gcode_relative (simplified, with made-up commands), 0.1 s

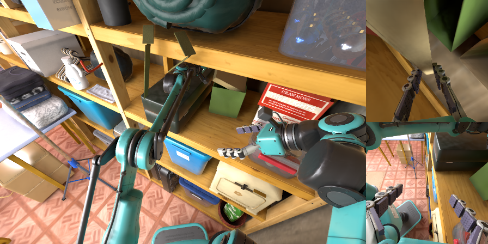R 317 -195 231, 50 55 -67, 66 -74 -11, 116. L 819 -294 276, 54 -84 -3, 40 30 -87, 30. Camera 54 -11 619, 68 -8 -73, -12 -99 0

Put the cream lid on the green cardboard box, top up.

T2 G91 G1 X1.1 Y-1.8 Z-5.1 A-1.2 B3.1 C-0.4 S21.3
